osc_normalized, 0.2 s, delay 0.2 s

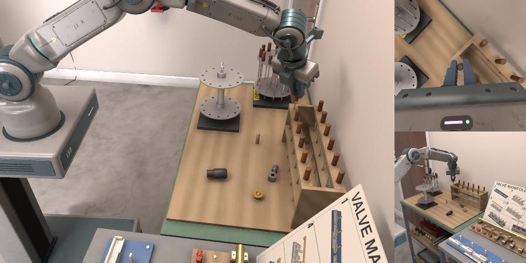R 795 76 210, 30 30 -91, 71 -71 0, 11. Camera 554 -733 691, -4 79 -61, 100 5 0

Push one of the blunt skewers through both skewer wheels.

[0.000, 0.001, 0.289, 0.000, 0.000, 0.000, 0.99]
